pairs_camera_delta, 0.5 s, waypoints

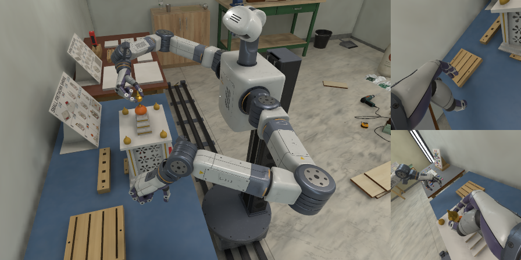R -231 -132 1004, 73 68 -1, -57 60 -56, 11, tips 15 30 124, 15 66 125, 7 45 63, -10 42 56, -22 42 51. L -132 210 775, 1 78 62, 99 6 -9, 67, tips 15 -6 124, 24 -88 126, 6 -88 125, -10 -40 66, -21 -39 60. Base. Camera 895, -1 -78 -63

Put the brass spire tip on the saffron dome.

R: position x=+1 y=+5 z=+1 rotation rx=-0.5 ry=+0.7 rz=+0.0 grip=-11 thumb thumb_x=+2 thumb_y=+22 thumb_z=-8 index index_x=+4 index_y=-24 index_z=-8 middle middle_x=+0 middle_y=-1 middle_z=+1 ring ring_x=+0 ring_y=+0 ring_z=+0 little little_x=+0 little_y=+0 little_z=+0 | L: position x=+0 y=-1 z=+0 grip=+1 thumb thumb_x=+0 thumb_y=+1 thumb_z=+0 index index_x=+0 index_y=+0 index_z=+0 middle middle_x=+0 middle_y=-1 middle_z=+0 ring ring_x=+0 ring_y=+0 ring_z=+0 little little_x=+0 little_y=+0 little_z=+0 | base forward=+0 left=+0 turn_left=+0.0
